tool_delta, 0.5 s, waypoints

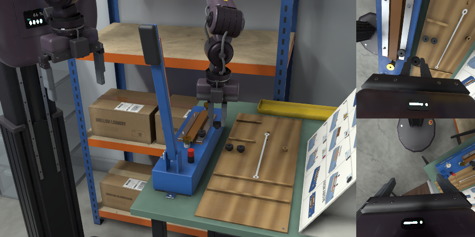R -232 352 843, 0 100 0, 72 0 69, 110. L 93 555 1044, -1 100 0, 99 1 -17, 22. Base. Camera 676, -1 46 89, 100 3 0

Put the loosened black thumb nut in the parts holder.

R500500500500500500500 L492560531499500627490 B500500500
